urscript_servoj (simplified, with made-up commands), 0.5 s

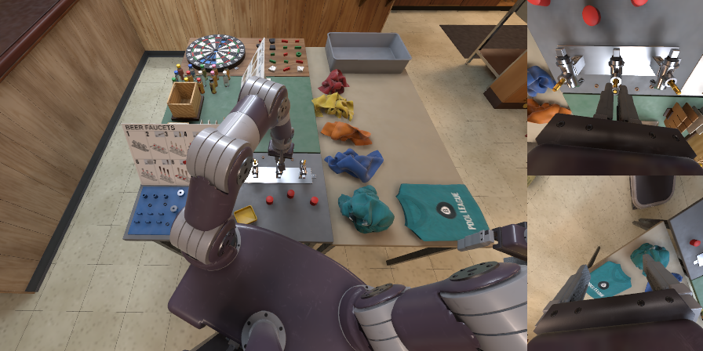R joints 43 22 1 116 0 41 -43, 323 -434 360, 0 0 -100, 0 100 0, 94. L joints -2 40 38 79 -13 13 28, 506 183 151, 19 4 -98, -24 97 0, 13. Torso joints 917. Base. Head 25 60. Camera 3 27 920, 45 21 -87, 42 -91 0
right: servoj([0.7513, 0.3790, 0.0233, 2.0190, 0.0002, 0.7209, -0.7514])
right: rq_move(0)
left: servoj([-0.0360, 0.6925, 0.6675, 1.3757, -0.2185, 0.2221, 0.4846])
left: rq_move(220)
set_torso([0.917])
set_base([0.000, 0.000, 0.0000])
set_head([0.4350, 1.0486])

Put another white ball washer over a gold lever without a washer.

left: servoj([-0.0373, 0.7257, 0.6799, 1.3481, -0.2400, 0.2030, 0.5075])
left: rq_move(231)
set_base([0.000, 0.000, -0.0002])
